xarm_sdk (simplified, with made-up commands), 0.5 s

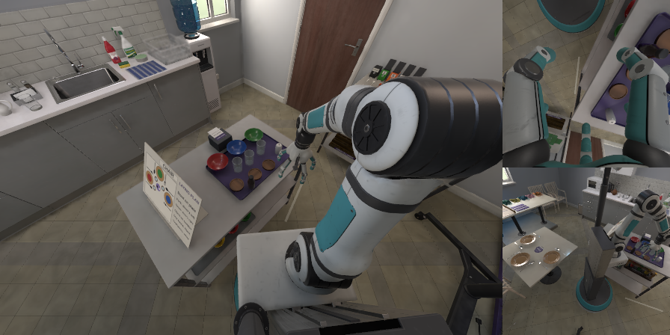R 452 -58 321, -1 -1 -100, 98 19 -1, 145, tips 0 -81 147, 77 -25 147, 48 65 147, -47 65 147, -77 -25 147. Base. Head -5 54. Camera 14 180 947, 58 -5 -81, -9 -100 0
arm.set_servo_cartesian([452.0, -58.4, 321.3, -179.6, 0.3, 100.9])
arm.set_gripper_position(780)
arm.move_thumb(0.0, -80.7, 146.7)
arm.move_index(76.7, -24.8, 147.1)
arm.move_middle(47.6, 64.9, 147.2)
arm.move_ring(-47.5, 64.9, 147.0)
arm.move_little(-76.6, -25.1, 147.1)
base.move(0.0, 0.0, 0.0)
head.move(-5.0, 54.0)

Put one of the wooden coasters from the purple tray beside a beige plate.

arm.set_servo_cartesian([537.6, 37.4, 321.0, -180.1, 0.0, 112.1])
arm.set_gripper_position(653)
arm.move_thumb(0.0, -68.5, 146.8)
arm.move_index(65.5, -20.9, 146.5)
arm.move_middle(39.9, 55.6, 146.9)
arm.move_ring(-39.7, 55.4, 146.7)
arm.move_little(-65.4, -21.2, 146.6)
base.move(-0.1, 0.0, 0.0)
